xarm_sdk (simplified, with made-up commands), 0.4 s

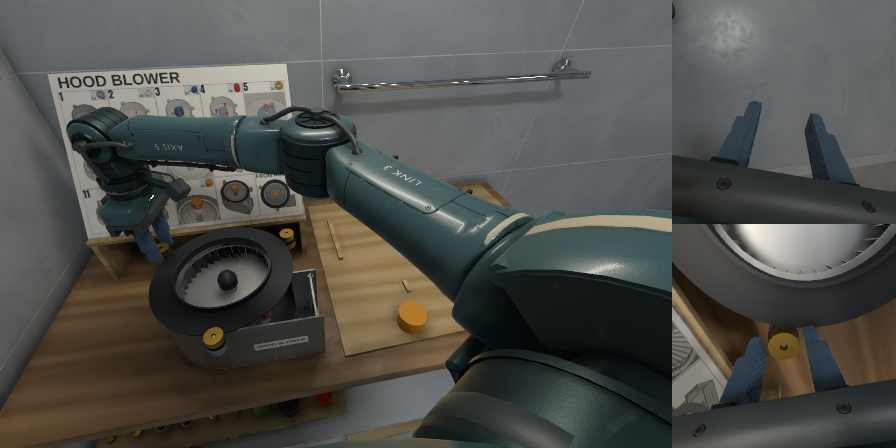R 594 -59 936, -1 1 -100, -79 61 2, 35. L -144 375 396, -42 -10 -90, -75 59 29, 41. Base. Head -40 40. Camera 95 -54 1315, 59 -49 -64, -64 -77 0
right.set_servo_cartesian([594.3, -59.2, 935.9, 179.1, 0.2, -127.8])
right.set_gripper_position(271)
left.set_servo_cartesian([-144.2, 375.3, 395.7, 162.2, -18.9, -122.5])
left.set_gripper_position(317)
base.move(0.0, 0.0, 0.0)
head.move(-39.6, 39.9)

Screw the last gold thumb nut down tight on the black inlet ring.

right.set_servo_cartesian([594.3, -59.3, 935.8, 179.9, 0.6, -77.3])
left.set_servo_cartesian([-144.2, 375.2, 395.7, 162.2, -18.9, -122.5])
base.move(-0.2, 0.1, 0.0)
